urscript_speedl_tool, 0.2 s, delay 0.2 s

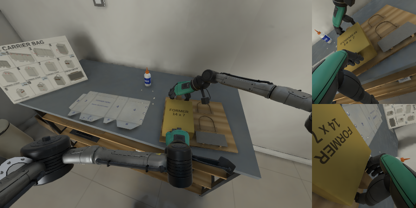R 131 450 489, 5 94 33, -99 0 15, 56, tips 14 12 124, 21 82 125, 4 83 125, -13 83 121, -27 85 109. L 94 440 197, 8 100 6, -16 7 -98, 96, tips 15 12 123, 21 -106 124, 4 -105 126, -13 -107 121, -28 -104 102. Base. Head 0 34. Camera 493, 0 70 71, 100 0 0

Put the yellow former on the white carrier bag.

speedl(in_tool([0.000, 0.000, 0.000, 0.00, 0.00, 0.00]), a=5) # right
rq_move(141) # right
set_thumb([-0.002, 0.007, 0.000]) # right
set_index([0.000, -0.014, 0.000]) # right
set_middle([0.000, -0.014, 0.000]) # right
set_ring([0.000, -0.014, 0.000]) # right
set_little([0.000, -0.019, 0.000]) # right
speedl(in_tool([0.000, 0.000, 0.000, 0.00, 0.00, 0.00]), a=5) # left
rq_move(0) # left
set_thumb([0.000, 0.000, 0.000]) # left
set_index([0.000, 0.000, 0.000]) # left
set_middle([0.000, 0.000, 0.000]) # left
set_ring([0.000, 0.000, 0.000]) # left
set_little([0.000, 0.000, 0.000]) # left
set_base([0.000, 0.000, 0.00])
set_head([0.00, 0.00])
